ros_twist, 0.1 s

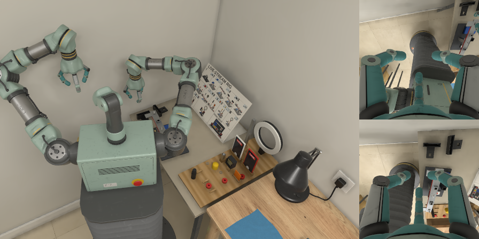R 509 -83 264, 9 2 -100, -18 -98 -4, 42, tips 0 -29 147, 25 15 146, -25 14 147. L 363 171 490, -1 0 -100, 69 -72 -1, 59, tips 0 38 139, 32 -19 139, -32 -19 139. Base. Camera -661 -75 1340, 67 -15 -73, -16 -99 6

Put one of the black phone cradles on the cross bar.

right_twist: {linear: {x: 0.032, y: -0.014, z: -0.058}, angular: {x: -0.06, y: 0.01, z: 0.70}}
right_gripper: {position: 0.042}
right_thumb: {thumb_x: 0.000, thumb_y: 0.000, thumb_z: 0.000}
right_index: {index_x: 0.000, index_y: 0.000, index_z: 0.000}
right_middle: {middle_x: 0.000, middle_y: 0.000, middle_z: 0.000}
left_twist: {linear: {x: 0.000, y: 0.000, z: 0.000}, angular: {x: 0.00, y: 0.00, z: 0.00}}
left_gripper: {position: 0.059}
left_thumb: {thumb_x: 0.000, thumb_y: 0.000, thumb_z: 0.000}
left_index: {index_x: 0.000, index_y: 0.000, index_z: 0.000}
left_middle: {middle_x: 0.000, middle_y: 0.000, middle_z: 0.000}
cmd_vel: {linear: {x: 0.000, y: 0.000}, angular: {z: 0.00}}
